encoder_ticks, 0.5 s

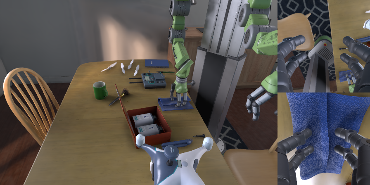R joints -46 -17 5 98 145 107 129, 250 -29 22, -3 -5 -100, 46 89 -5, 40, tips 19 -28 146, 18 28 147, -18 29 146, -18 -28 146. L joints 33 -20 80 54 119 150 -143, 415 417 291, 0 -1 -100, 66 -75 1, 67, tips 18 41 146, 18 -41 147, -18 -42 147, -18 42 146. Torso joints 824. Camera 1032 475 672, -57 -62 -54, -74 68 0
1529,1851,2105,3159,3699,3266,3516,40,19,-28,146,18,28,147,-18,29,146,-18,-28,146,2429,1818,2958,2659,3399,3753,417,67,18,41,146,18,-41,147,-18,-42,147,-18,42,146,824

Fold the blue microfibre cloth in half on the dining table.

1534,1837,2104,3171,3701,3261,3513,0,18,3,136,18,-12,132,-18,-12,132,-18,12,131,2429,1818,2958,2659,3399,3753,417,67,18,41,146,18,-42,147,-18,-42,147,-18,41,146,824
